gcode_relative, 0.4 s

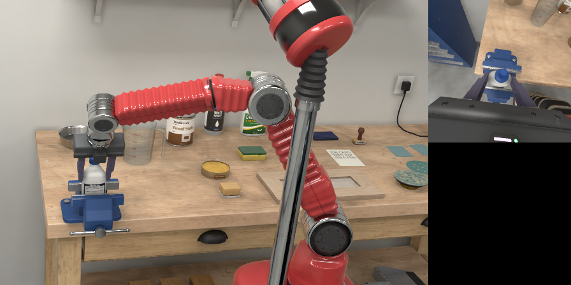R 311 577 171, 49 -1 -87, -1 -100 1, 64. Camera -1316 816 999, 87 -31 -39, -29 -95 11

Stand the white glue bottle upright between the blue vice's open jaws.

G91 G1 X0.7 Y0.5 Z-11.9 A0.0 B0.0 C-0.5 S92.1
